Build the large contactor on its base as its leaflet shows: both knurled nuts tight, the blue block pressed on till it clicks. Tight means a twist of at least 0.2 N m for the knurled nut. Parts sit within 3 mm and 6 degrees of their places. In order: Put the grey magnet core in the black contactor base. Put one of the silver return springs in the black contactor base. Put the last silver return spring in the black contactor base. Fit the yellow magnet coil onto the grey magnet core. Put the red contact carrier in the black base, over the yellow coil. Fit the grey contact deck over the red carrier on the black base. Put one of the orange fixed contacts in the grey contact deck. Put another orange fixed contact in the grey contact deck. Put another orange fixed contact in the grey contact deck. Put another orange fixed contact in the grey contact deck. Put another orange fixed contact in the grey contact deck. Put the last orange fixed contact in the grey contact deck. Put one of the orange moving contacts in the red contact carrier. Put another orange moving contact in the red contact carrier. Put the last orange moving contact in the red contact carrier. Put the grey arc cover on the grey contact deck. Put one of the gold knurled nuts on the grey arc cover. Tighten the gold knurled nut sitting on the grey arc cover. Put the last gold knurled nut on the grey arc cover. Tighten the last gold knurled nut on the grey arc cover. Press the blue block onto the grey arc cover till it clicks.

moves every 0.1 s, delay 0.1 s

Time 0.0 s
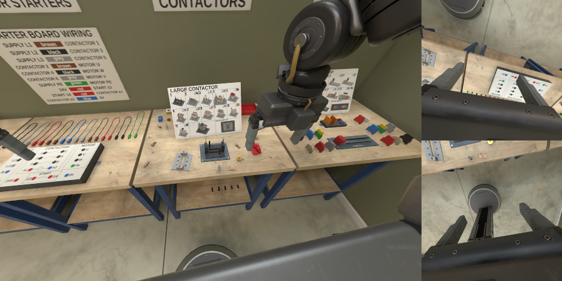C546 R538564308500600500598500519110e602490309 L373570299500600500402500481110e367488237 E490547

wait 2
L498500499
L494501497501500500500
L490502495503499499500
L486503493504499499500
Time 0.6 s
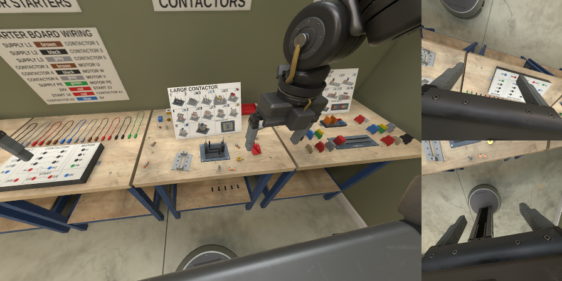C546 R538564308500600500598500519110e602489309 L371570298500600501402500481110e366488236 E490547

L483504490504499499500e490508480
L481506488505499498500e489511477
L481509488505499498500e487515474
L480513487506499498500e484521473
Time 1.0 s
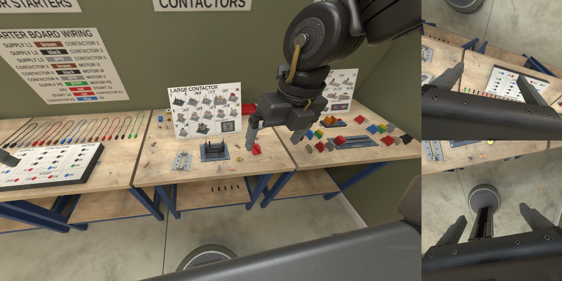C546 R538564308500600500598500519110e602490309 L364572294503600508402504480110e362492228 E490547

L480516487507499498500e483525471
L481521487507500497500e482530471
L484526488507501496500e482535473
L489530491507503495500e482540475
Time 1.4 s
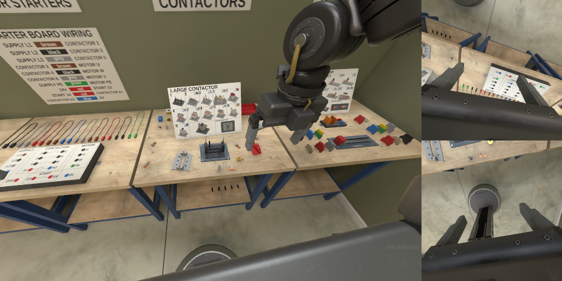C546 R538564308500600500598500519110e602490310 L356581288508598519403511480110e353506213 E490547

L495534494507504495500
L502537498507504494500
L510539501506503492500e486549490
L518540504504502490500e487551496
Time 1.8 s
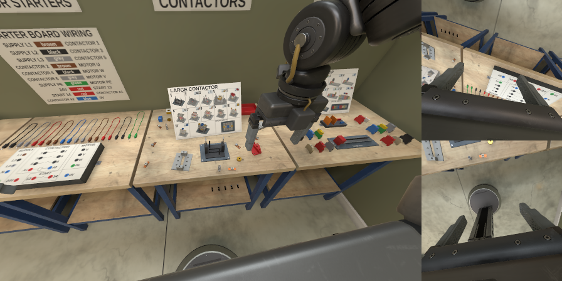C546 R538564308500600500598500519110e602490309 L356596287518594528403522487110e347526206 E490547

L527540507502502489500e489550504
L534539512501504488500e490549511
L541536516501506488500e492545518
L546532520501508489500e495545525
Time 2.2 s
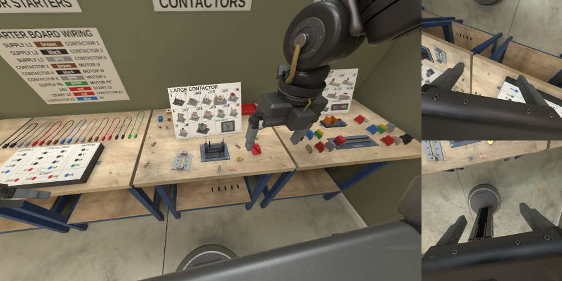C546 R538564308500600500598500519110e602490310 L367611291533590529407536492110e343541208 E490547

L551527521501510491500e497541532
L554522523500512492500e500533539
L556518524500513494500e502525545
L555513522500515496500e504518549
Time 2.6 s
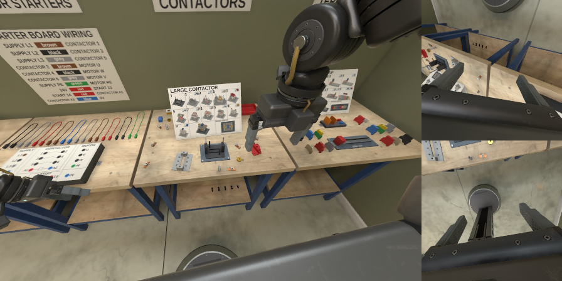C546 R538564308500600500598500519110e602490310 L391622301549584522413549508110e342560226 E490547

L554509519500516498500e507512551
L550506517501517501500e510506553
L546504515501517503500e512497553
L540503512501516505500e514490553
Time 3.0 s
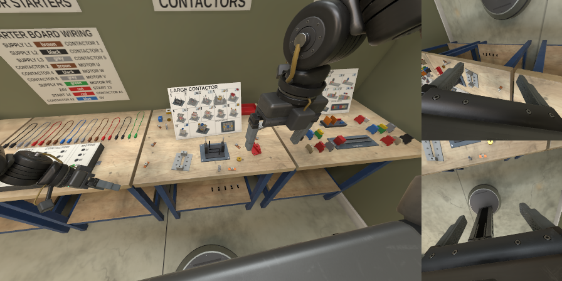C546 R538564308500600500598500519110e602490309 L412626309553584511417548529110e346563248 E490547

L533501510501515508500e516483551
L527499508501515510500e518478548
L519498507501514510500e518472542
L512497506501513511500e518468537
